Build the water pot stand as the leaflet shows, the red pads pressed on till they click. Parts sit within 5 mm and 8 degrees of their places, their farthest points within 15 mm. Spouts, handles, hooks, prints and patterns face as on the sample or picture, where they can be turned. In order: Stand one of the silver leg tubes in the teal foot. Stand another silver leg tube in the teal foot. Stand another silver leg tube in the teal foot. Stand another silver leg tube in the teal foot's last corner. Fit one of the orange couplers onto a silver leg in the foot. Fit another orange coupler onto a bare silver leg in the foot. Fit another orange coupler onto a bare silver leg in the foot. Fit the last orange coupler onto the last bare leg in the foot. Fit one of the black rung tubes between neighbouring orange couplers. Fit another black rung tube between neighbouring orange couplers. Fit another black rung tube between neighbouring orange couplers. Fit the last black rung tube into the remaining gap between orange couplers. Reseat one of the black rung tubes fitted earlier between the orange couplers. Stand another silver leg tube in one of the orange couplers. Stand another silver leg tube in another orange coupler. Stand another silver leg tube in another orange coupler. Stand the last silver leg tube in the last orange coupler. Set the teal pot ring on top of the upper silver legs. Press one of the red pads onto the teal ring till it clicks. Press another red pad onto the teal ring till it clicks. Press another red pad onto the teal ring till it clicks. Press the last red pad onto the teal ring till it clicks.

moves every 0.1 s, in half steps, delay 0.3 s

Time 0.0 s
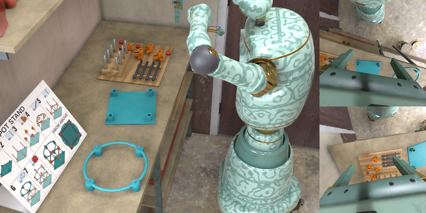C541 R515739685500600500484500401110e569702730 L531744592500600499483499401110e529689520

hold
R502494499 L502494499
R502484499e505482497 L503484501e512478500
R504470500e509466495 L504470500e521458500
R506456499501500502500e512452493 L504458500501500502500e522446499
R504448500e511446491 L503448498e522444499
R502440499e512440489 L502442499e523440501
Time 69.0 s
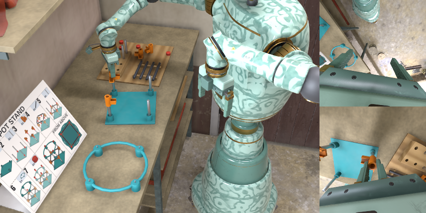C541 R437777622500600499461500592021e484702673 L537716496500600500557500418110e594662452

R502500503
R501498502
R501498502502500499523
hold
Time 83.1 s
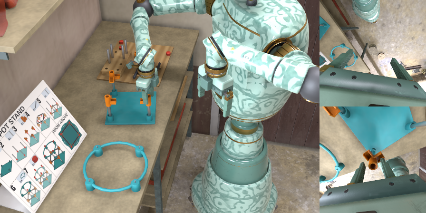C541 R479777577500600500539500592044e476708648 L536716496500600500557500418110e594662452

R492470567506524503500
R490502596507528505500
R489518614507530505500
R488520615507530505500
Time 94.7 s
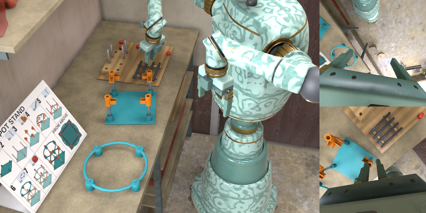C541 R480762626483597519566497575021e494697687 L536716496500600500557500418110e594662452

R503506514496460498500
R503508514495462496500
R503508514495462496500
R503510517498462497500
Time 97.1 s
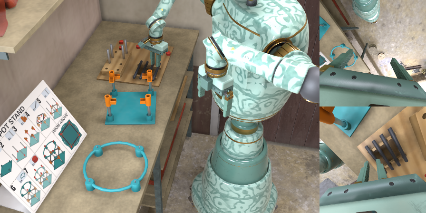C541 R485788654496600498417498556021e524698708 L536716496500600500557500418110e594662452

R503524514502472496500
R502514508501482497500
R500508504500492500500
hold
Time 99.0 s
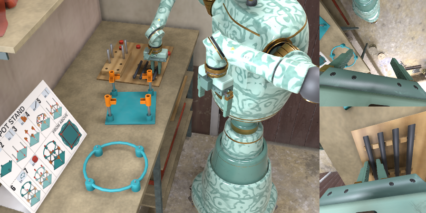C541 R486804660500600500402500522021e518702705 L536716496500600500557500418110e594662452

hold
hold
hold
R502496499
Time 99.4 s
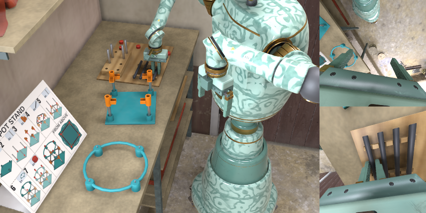C541 R486804660500600500402500522011e518702705 L536716496500600500557500418110e594662452

R502482499
R500466500500504500500
R496452493498518501500
R492444486499532503500
R482444473498538504500
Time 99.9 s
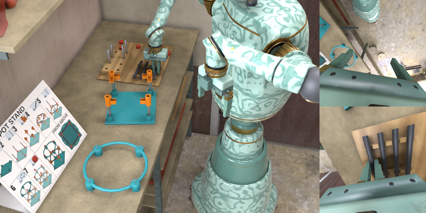C541 R486802660500600500402500522011e518701706 L536716496500600500557500418110e594662452

R478450466498538504500
R474454459497538502500
R473456458497538502500
R473458458498538504500
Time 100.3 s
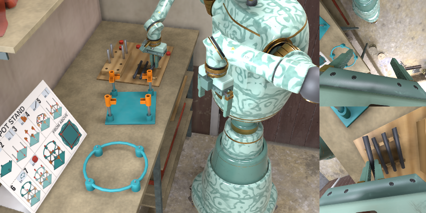C541 R484791656498600499410498543011e522699707 L536716496500600500557500418110e594662452

R473458458498540504500
R473458458498538504500
R472460456498538504500
R472462454498538504500
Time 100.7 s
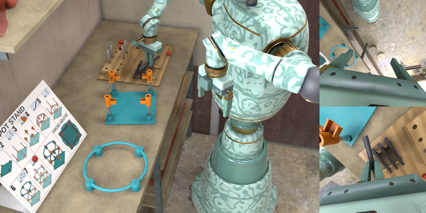C541 R478782648495600498425497566011e518699706 L536716496500600500557500418110e594662452

R472464454497538502500
R472468454497538502500
R468470452498540504500e453494467
R467476450498538504500e453498462
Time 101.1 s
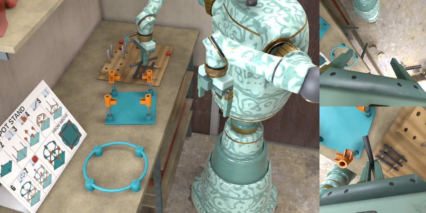C541 R472774638492600498446497584011e511700702 L536716496500600500557500418110e594662452

R466480448498538504500e453502458
R468490447498538504500e453506453
R467496450496536505500e457508453
R473502458498530504500e466508460
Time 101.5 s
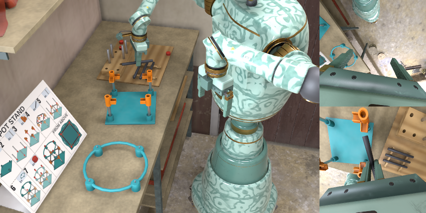C541 R465768628489599499472498596011e502700695 L536716496500600500557500418110e594662452

R479506468498524504500e475508468
R489504481499514503500e486504483
R496502493498506501500e493500492
Re499500498
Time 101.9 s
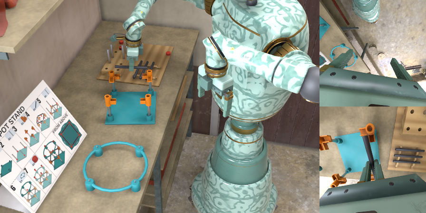C541 R459768618487599500496499600011e493701686 L536716496500600500557500418110e594662452

R500498500
hold
hold
hold
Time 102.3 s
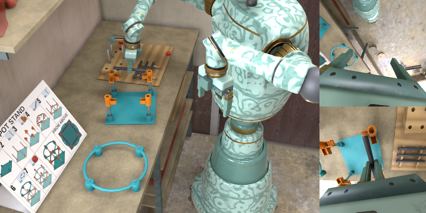C541 R458769617486599500501500600011e491702684 L536716496500600500557500418110e594662452

R502502512
R502506524501502502500
R501516522
R501522513
R501526506
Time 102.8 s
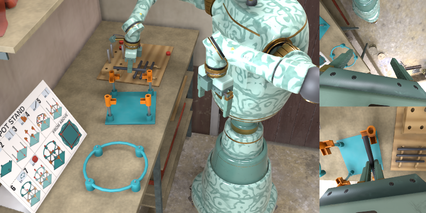C541 R458769618486599500501500600011e492702684 L536716496500600500557500418110e594662452

R504524502501500497500
R504522500500500488500
R504520500499500482500
R502520499499500482500
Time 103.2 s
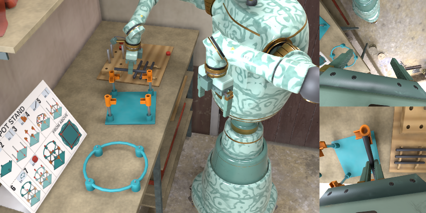C541 R458774621485599501501500600011e493703686 L536716496500600500557500418110e594662452

R505524501500500484500
R505524501
R508526502500500496512
R508524502
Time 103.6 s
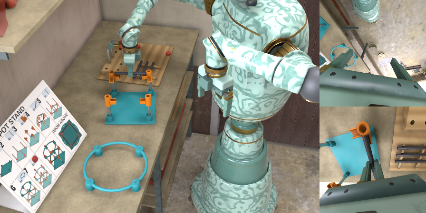C541 R458778621496600500501500600011e492704684 L536716496500600500557500418110e594662452

hold
hold
R500496500
R500482500
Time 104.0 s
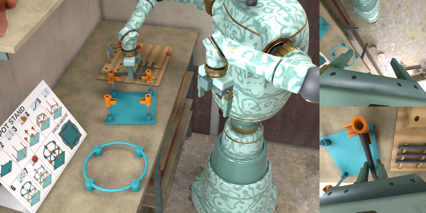C541 R459782621499600500501500600023e491706683 L536716496500600500557500418110e594662452

R500468500
R500462500
R500466500
R500478500
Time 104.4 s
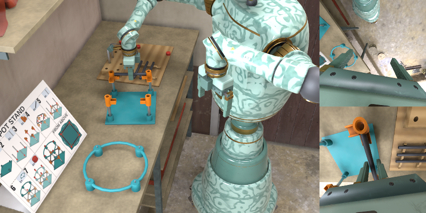C541 R459779621499600500501500600023e491706683 L536716496500600500557500418110e594662452

hold
hold
R500500500502500499477
hold
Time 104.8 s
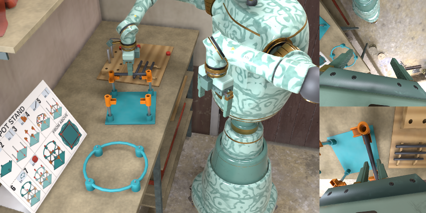C541 R458774621499600500501500600023e492703684 L536716496500600500557500418110e594662452

hold
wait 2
R503506501
R503512501
R503518501
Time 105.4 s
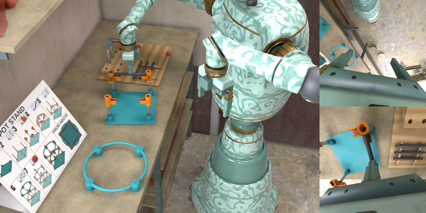C541 R458774621499600501501499600000e491703684 L536716496500600500557500418110e594662452

R503522501
R505526501499500498500
R502518499
R503524501
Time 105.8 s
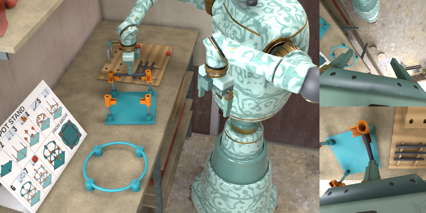C541 R459776621499600501501499600000e491704683 L536716496500600500557500418110e594662452

R504528502
R502530503
hold
hold
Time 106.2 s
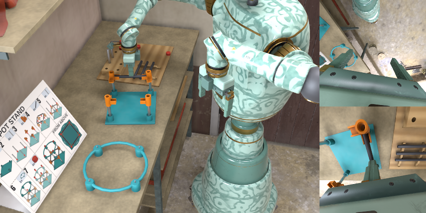C541 R459777620498600500501500600000e491705683 L537716496500600500557500418110e594662452

R503514505
R503498505
R503482505502510499500
R504468507500524500521
R508468514500532500500
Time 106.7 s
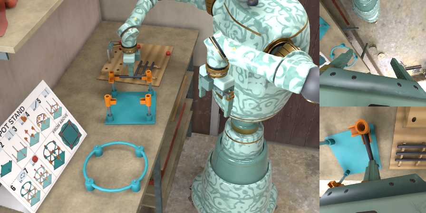C541 R459777620499600500501500600000e491705683 L537716496500600500557500418110e594662452

R513478523500536500500
R514492529500538500500
R514504533500540500500
R514510533500540500500
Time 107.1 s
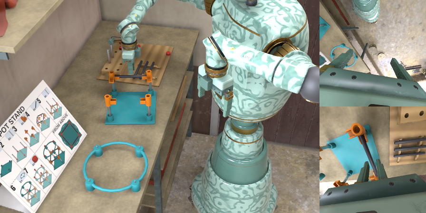C541 R460772622499600500515500599021e493703685 L536716496500600500557500418110e594662452

R516512532500538500500
R516512532500538500500
R516512532500538500500
R515510531500538500500
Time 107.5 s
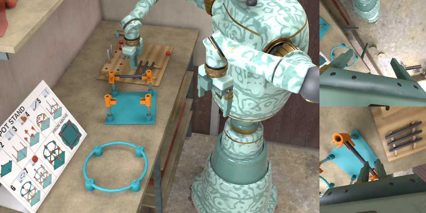C541 R463773628499600500542500591021e498703691 L536716496500600500557500418110e594662452

R516510532499538498500
R516512532499538498500
R516512532500538500500
R515512531500538500500
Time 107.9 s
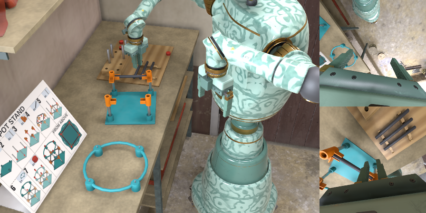C541 R466775635499600500566500575021e503703695 L536716496500600500557500418110e594662452

R516512532500538500500
R516510532500538500500
R516510532500538500500
R516512532499538498500
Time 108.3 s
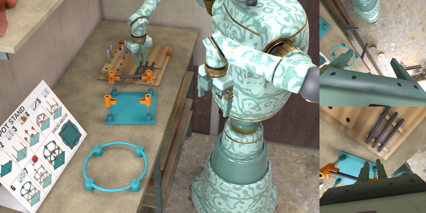C541 R469777642499600500584500554021e508702700 L536716496500600500557500418110e594662452

R515512531499538498500
R513512532500538500500
R516512532502538499500
R515514531500538500500
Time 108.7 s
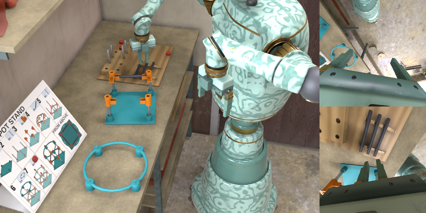C541 R472780648500600500596500529021e514700703 L536716496500600500557500418110e594662452

R514516529500538500500
R513522527500538500500
R512526525500536500500
R511538524500524500500
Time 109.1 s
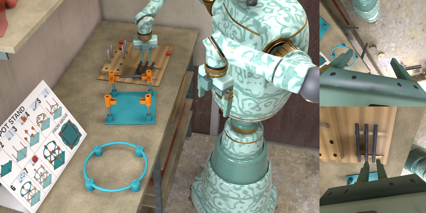C541 R475783655500600500600500502021e518698706 L536716496500600500557500418110e594662452

R510546522
R507544512
R503534505500500500500
R501520502
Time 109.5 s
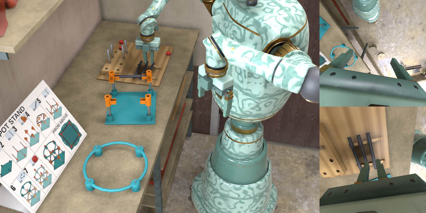C541 R478789660500600500598500478021e521698707 L536716496500600500557500418110e594662452

R501510502
hold
hold
hold
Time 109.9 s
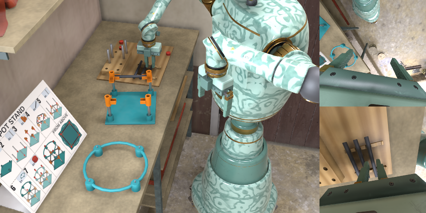C541 R479796662500600500597500477021e519700706 L536716496500600500557500418110e594662452

R499508498
R499520498
R498530497
R496534498500498500500
R497530499
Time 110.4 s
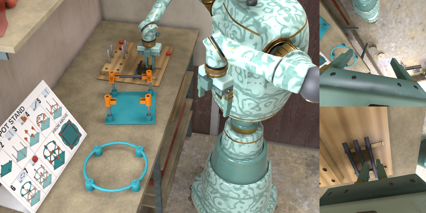C541 R479797662500600500597500478021e519700706 L536716496500600500557500418110e594662452

R500522500
R502510499
hold
hold
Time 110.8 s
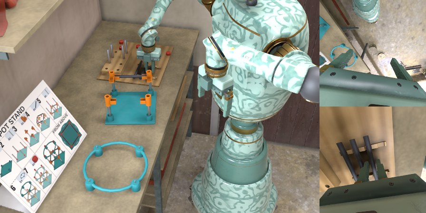C541 R478804662500600500598500478021e516703704 L536716496500600500557500418110e594662452

R500500500498500501479
hold
R501500502500500500500
hold
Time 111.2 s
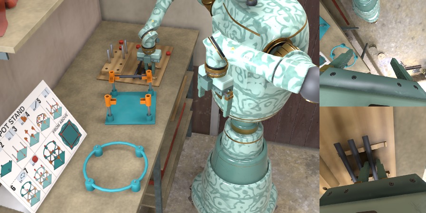C541 R478805662500600500598500478021e515704704 L536716496500600500557500418110e594662452

R500498500
R500484500
R500466500
R502442499501498497500
R502424496501496495500
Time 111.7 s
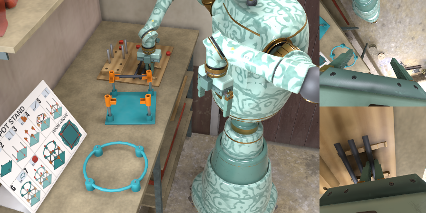C541 R478805662500600500598500478011e515704704 L536716496500600500557500418110e594662452

R504408491503494494500
R506400483505492493500
R505400469505492493500
R505408453504494491500
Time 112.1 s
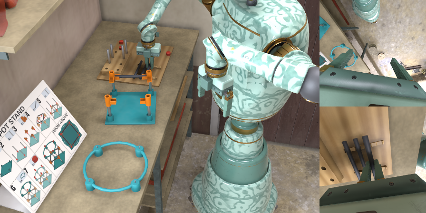C541 R478794661501600500598499479011e519699706 L536716496500600500557500418110e594662452

R508424433504494491500
R508444417505492493500
R508464405505492493500e420518453
R509478398504494491500e412518439
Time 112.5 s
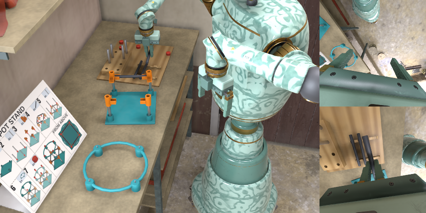C541 R479774655506600504599495484011e520697706 L536716496500600500557500418110e594662452

R506488398505494493500
R511500395504492491500
R509506394503492494500
R510508397503494494500
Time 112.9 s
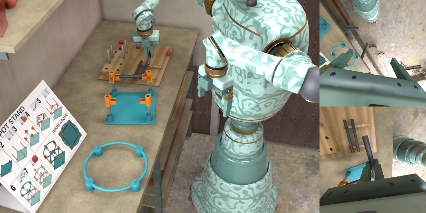C541 R481766637511599507599490489011e505701698 L536716496500600500557499418110e594662452

R510508404501494495500
R507508415501494495500
R504506438
R505504460501498497500
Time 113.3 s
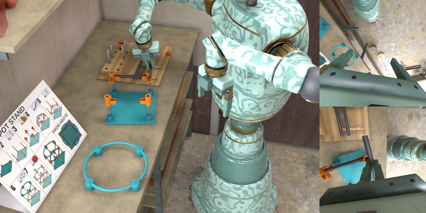C541 R482766615516598512599484493011e488706679 L536716496500600500557499418110e594662452

R503502482
R502500492
hold
R500500500
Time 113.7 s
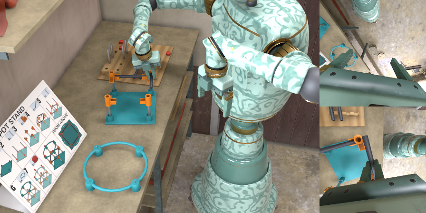C541 R483768601519597513598482496011e481709666 L536716496500600500557499418110e594662452

hold
hold
hold
R492504498
R484508496500498500500
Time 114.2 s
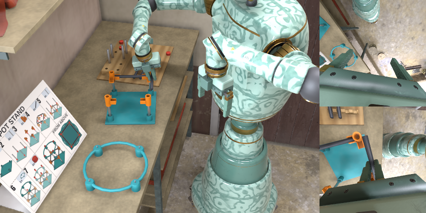C541 R484768600519597513598481496011e481709664 L536716496500600500557500418110e594662452

R480516493497498499500
R482520492
R488522495
R496522498
R501522497496500500500
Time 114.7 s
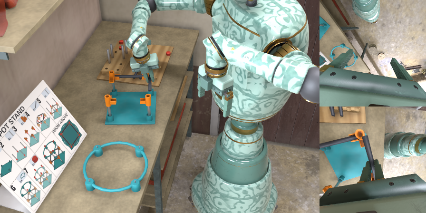C541 R481770599519597513598481497011e481710663 L536716496500600500557500418110e594662452

R501520497491500500500
R501520497485500502500
R499518498482500501500
R500518500484500500500
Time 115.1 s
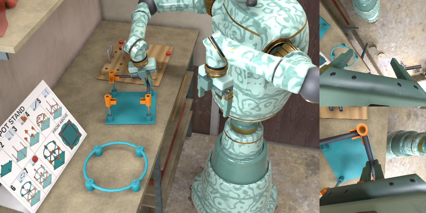C541 R479775598520597511598481498011e481713663 L536716496500600500557500418110e594662452

R502516499490500499500
R502516499496500500500
R502516499498500501517
R502514499
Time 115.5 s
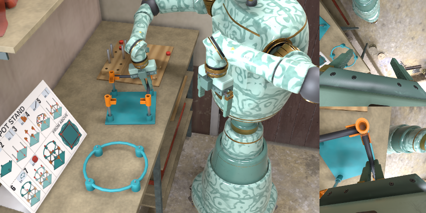C541 R479779598519598501598481500011e484716668 L536716496500600500557500418110e594662452

hold
hold
R501494502
R501480502
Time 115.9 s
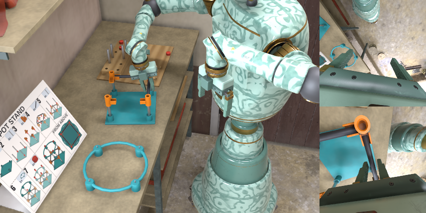C541 R480782598519598498598481500028e485718669 L536716496500600500557500418110e594663452

R500466500
R497462499
R496466500
R497478499
